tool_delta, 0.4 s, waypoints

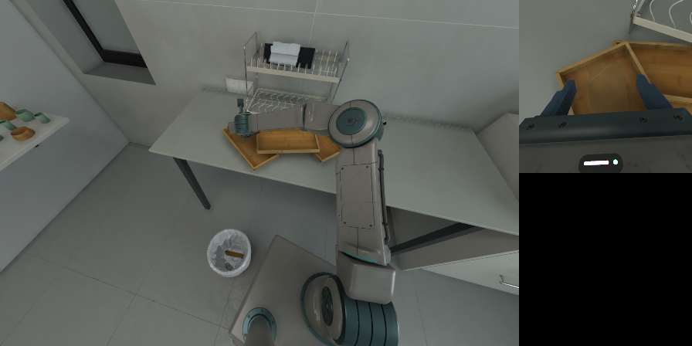R -91 547 650, -18 67 72, 97 -1 26, 86. Base. Head 29 55. Camera 1414, 0 82 58, 100 0 0

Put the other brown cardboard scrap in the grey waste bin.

R475501520501500499500 E499500
